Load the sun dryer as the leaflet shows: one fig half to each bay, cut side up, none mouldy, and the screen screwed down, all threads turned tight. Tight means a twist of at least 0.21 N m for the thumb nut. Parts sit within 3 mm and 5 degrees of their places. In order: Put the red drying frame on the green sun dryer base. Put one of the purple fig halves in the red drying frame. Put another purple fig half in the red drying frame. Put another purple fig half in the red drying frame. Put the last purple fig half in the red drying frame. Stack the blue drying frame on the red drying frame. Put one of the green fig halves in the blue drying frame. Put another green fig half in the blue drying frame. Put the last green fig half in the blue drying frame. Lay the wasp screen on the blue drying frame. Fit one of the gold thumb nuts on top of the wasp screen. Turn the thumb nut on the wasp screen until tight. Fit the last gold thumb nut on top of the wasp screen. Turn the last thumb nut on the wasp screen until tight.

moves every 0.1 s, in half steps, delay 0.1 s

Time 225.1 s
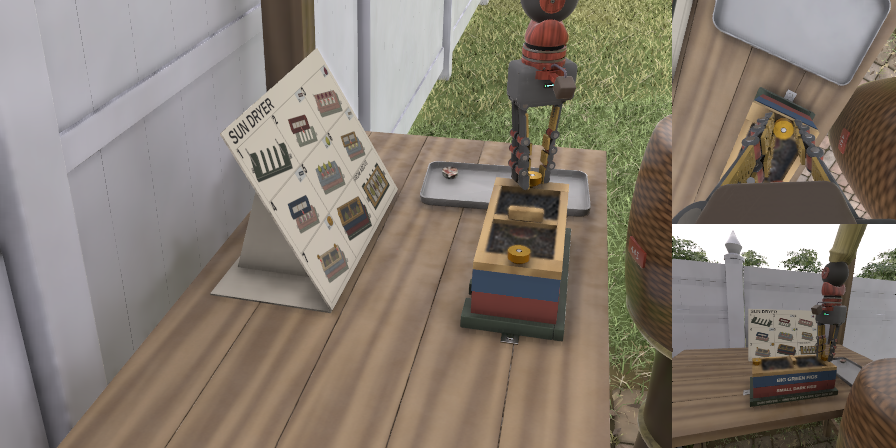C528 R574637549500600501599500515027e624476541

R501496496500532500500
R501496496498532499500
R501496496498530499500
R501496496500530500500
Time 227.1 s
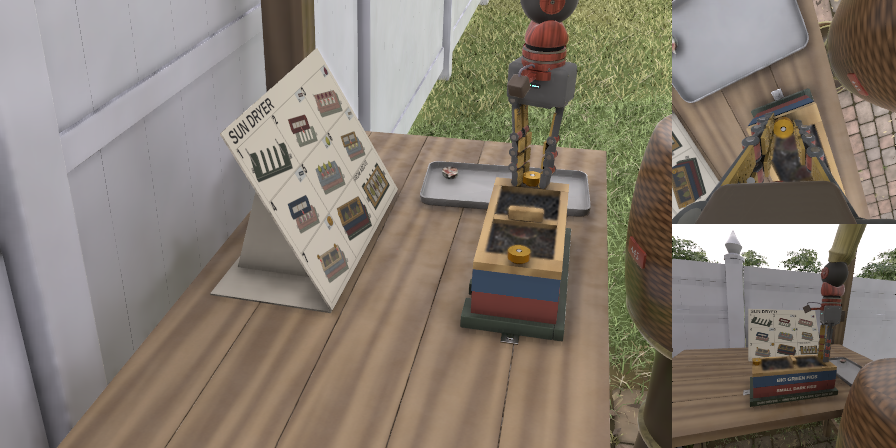C528 R574637548500600500580500440027e624476541

R502494501500510500500
R502496501500512500500
R504496501500518500500
R504494501500526500500
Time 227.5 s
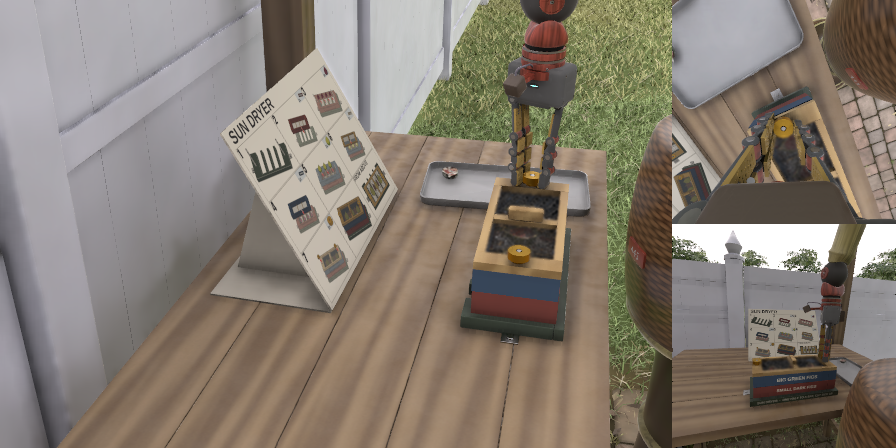C528 R574637548500600500575500434027e623476541

R504494501500530500500
R504494501500532500500
R506496502500532500500
R506496502500532500500
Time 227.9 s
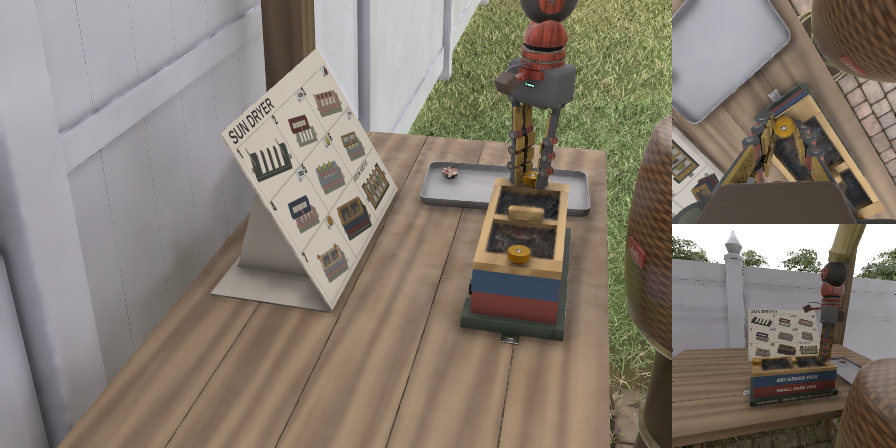C528 R573637548500600500560500420027e624476541

R502498501500498500500
hold
hold
hold
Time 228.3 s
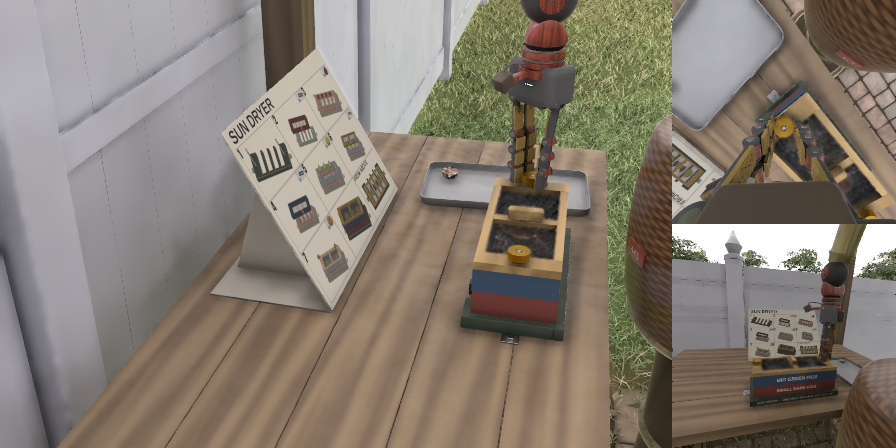C528 R573637548500600500558500419027e624476541

hold
R502498501500510500500
R502498501500520500500
R502498501500528500500
R504498501500528500500
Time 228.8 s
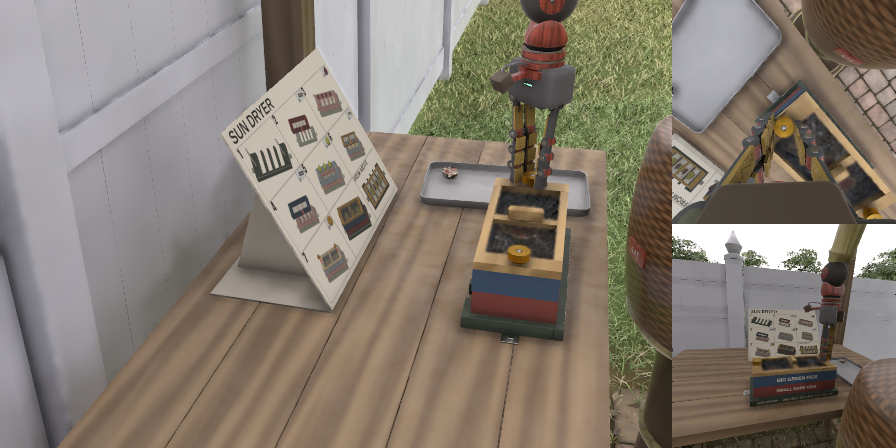C528 R573637548500600500552501414027e623476541

R504498501500518500500
hold
R504496501500504500500
hold
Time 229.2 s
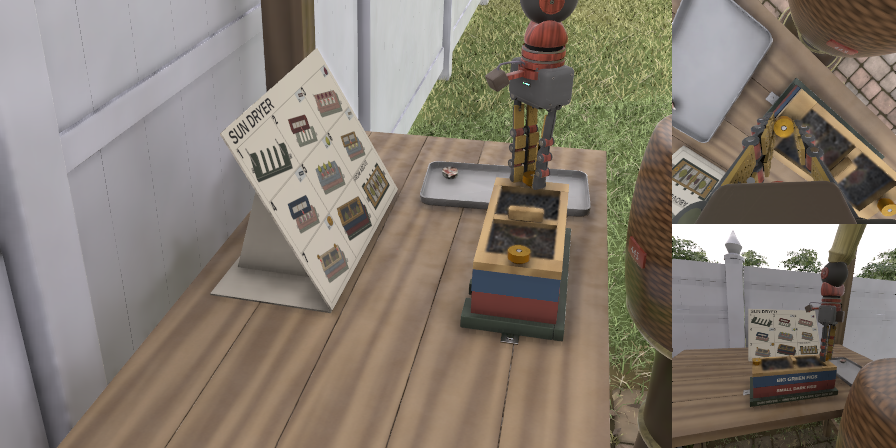C528 R573637548500600500543501410027e624476541

R504496501500504500511
hold
hold
hold
R500498500
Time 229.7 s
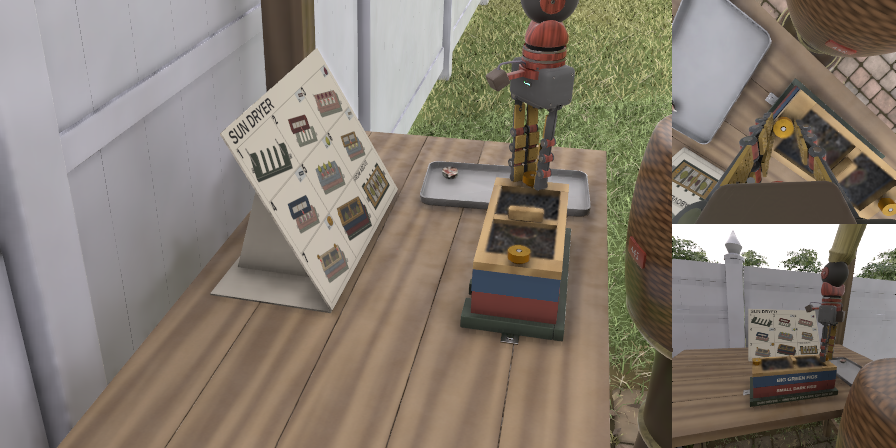C528 R574637548500600500542501409038e624476541

hold
hold
hold
hold
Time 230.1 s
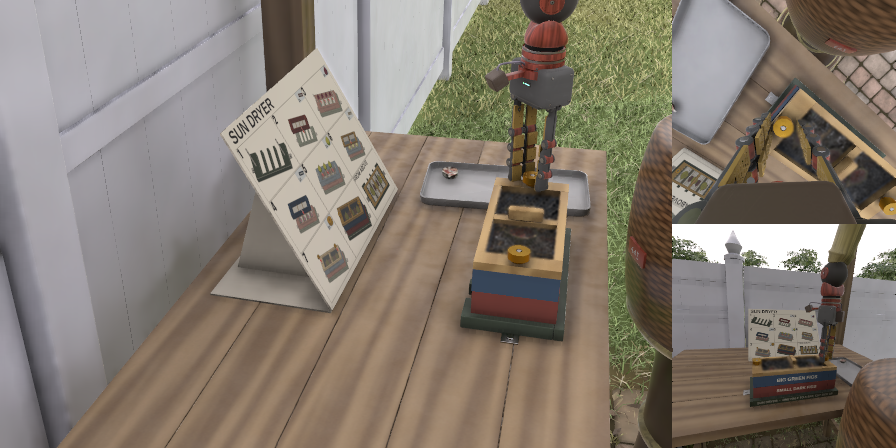C528 R573637548500600500542501409038e623476541

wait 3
R501498502
hold
R503496503
hold
hold
R502474501
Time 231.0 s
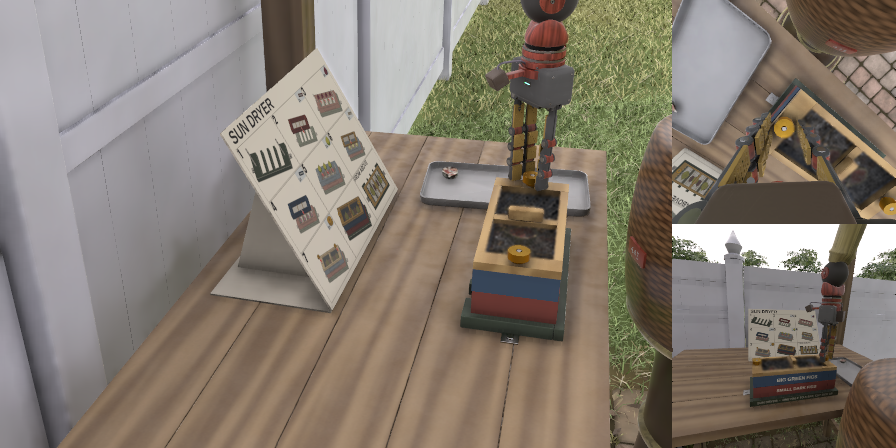C528 R574637548500600500542501409038e624476541

R502446501
R502416501
R502398501498500499522
R502390501
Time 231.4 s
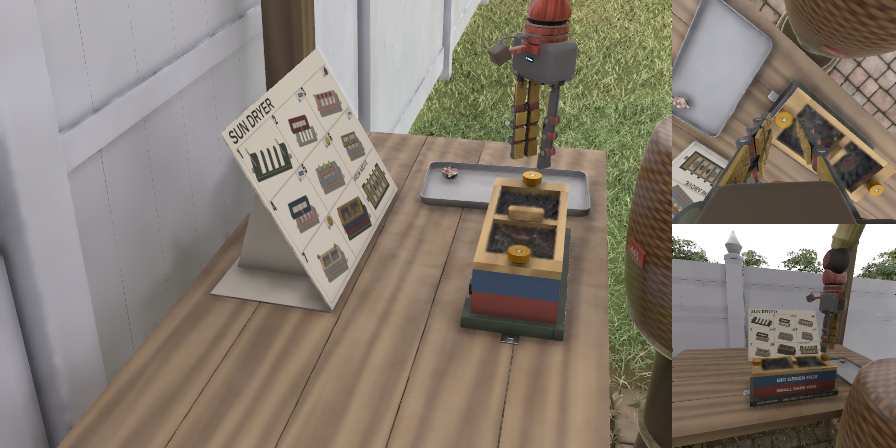C528 R574622548499600500542501409038e638470539

R500394500
R499414502
R499440502
R501468502
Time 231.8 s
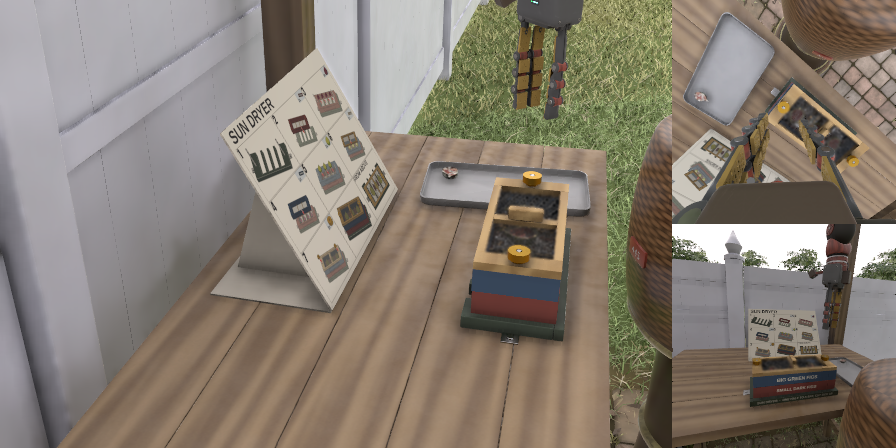C528 R574604548499600500542500409055e652466537

hold
hold
hold
hold
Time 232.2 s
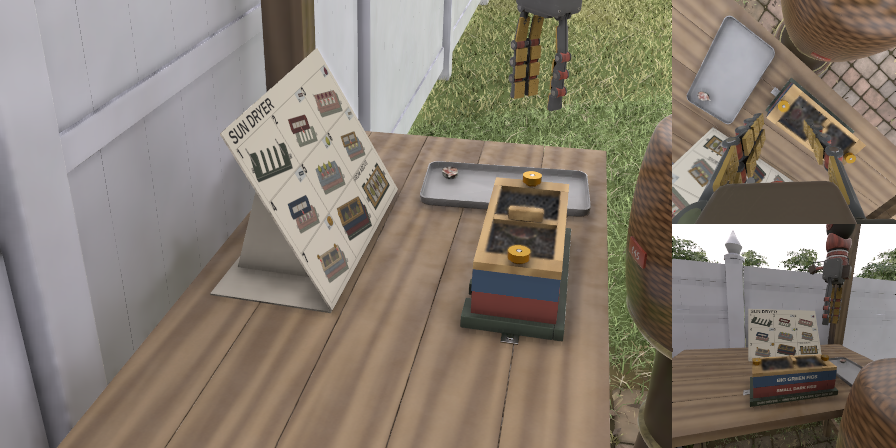C528 R574603548500600500542500409060e652466537

hold
hold
hold
hold
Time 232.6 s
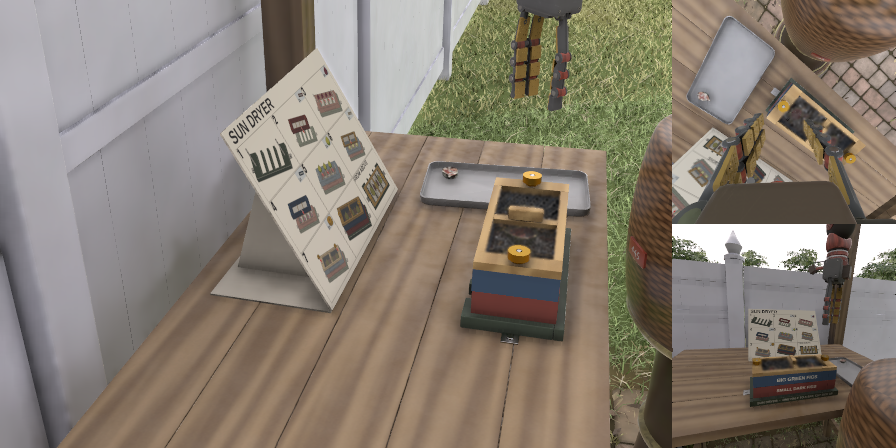C528 R574603548500600500542500409060e652466537

hold
hold
hold
hold
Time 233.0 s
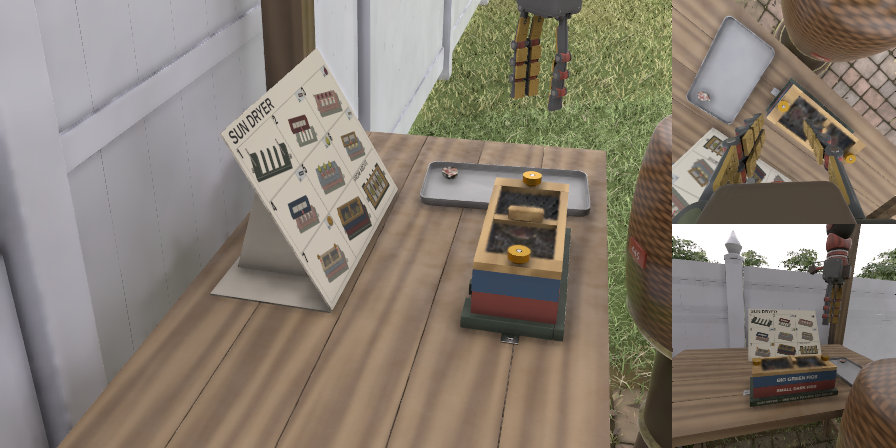C528 R574603548500600500542500409060e652466537

done
